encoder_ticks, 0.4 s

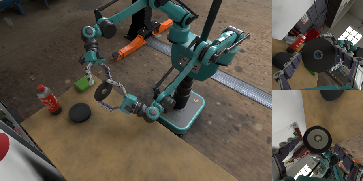R joints 12 54 102 55 76 53, 832 -147 202, 41 72 -55, -80 0 -60, 116. L joints -5 79 117 106 66 -42, 853 -119 186, 32 -91 24, -61 0 79, 110. Torso joints 262. Camera 1133 321 829, -48 -40 -78, -65 76 1
2190,2668,3206,2678,2907,2653,116,1992,2946,3379,3249,2805,1575,110,262

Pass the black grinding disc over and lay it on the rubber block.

2188,2668,3206,2677,2906,2654,116,1992,2944,3381,3249,2803,1574,101,262
